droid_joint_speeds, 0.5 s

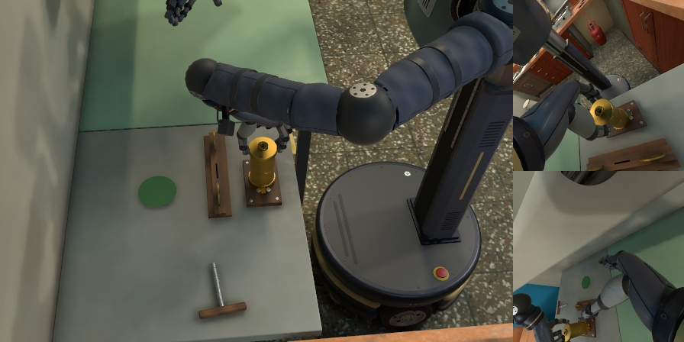R joints 38 34 -27 105 -117 58 -93, 601 -82 253, 7 96 -29, 91 -18 -38, 96, tips 15 -12 123, 21 106 124, 4 106 125, -13 107 122, -28 104 102. L joints 90 35 -105 78 121 -101 -133, 481 217 123, -1 -1 -100, 100 10 -1, 51, tips 15 -13 124, 24 -80 125, 6 -79 125, -10 -42 56, -22 -42 51. Torso joints 721. Camera 593 1014 1057, -8 -62 -78, -99 11 1

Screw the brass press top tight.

[0.00, 0.00, 0.00, -0.01, 0.00, 0.00, 0.00, 0.00, 0.000, 0.000, 0.000, 0.000, 0.000, 0.000, 0.000, 0.000, 0.000, 0.000, 0.000, 0.000, 0.000, 0.000, 0.000, 0.01, 0.01, -0.01, 0.00, 0.03, 0.04, 0.05, 0.43, -0.003, 0.049, 0.007, 0.002, -0.027, 0.003, 0.000, -0.027, 0.006, 0.000, 0.000, 0.000, 0.000, 0.000, 0.000, 0.000]
